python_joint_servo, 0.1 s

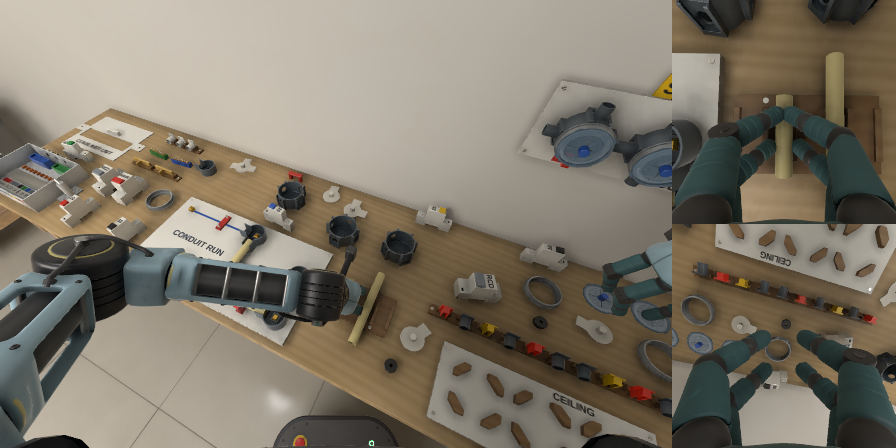R joints 94 110 -89 128 92 -95 -62, 299 -438 1072, -1 0 -100, 17 99 0, 23, tips 19 -19 131, 19 20 131, -19 20 131, -19 -20 131. L joints 62 24 -101 112 -150 71 -15, 398 -24 881, 42 -20 -89, -43 -90 0, 0, tips 19 6 130, 19 -7 130, -19 -15 130, -19 16 131. Torso joints 783. Base. Head 0 52. Camera 127 -3 1476, 61 0 -79, 0 -100 0
right.servo_j([1.642, 1.925, -1.549, 2.237, 1.609, -1.660, -1.086])
right.gripper.move(0.023)
right.move_thumb(0.019, -0.019, 0.131)
right.move_index(0.019, 0.020, 0.131)
right.move_middle(-0.019, 0.020, 0.131)
right.move_ring(-0.019, -0.020, 0.131)
left.servo_j([1.082, 0.411, -1.764, 1.949, -2.610, 1.243, -0.263])
left.gripper.move(0.000)
left.move_thumb(0.019, 0.006, 0.130)
left.move_index(0.019, -0.007, 0.130)
left.move_middle(-0.019, -0.015, 0.130)
left.move_ring(-0.019, 0.016, 0.131)
torso.move(0.783)
base.move(0.000, 0.000, 0.000)
head.move(-0.001, 0.909)

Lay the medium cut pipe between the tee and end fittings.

right.servo_j([1.643, 1.926, -1.549, 2.239, 1.609, -1.660, -1.086])
right.move_thumb(0.019, -0.019, 0.130)
left.servo_j([1.112, 0.423, -1.739, 1.996, -2.571, 1.281, -0.267])
left.move_thumb(0.019, 0.005, 0.130)
left.move_index(0.019, -0.003, 0.129)
left.move_middle(-0.019, -0.013, 0.129)
left.move_ring(-0.019, 0.011, 0.129)
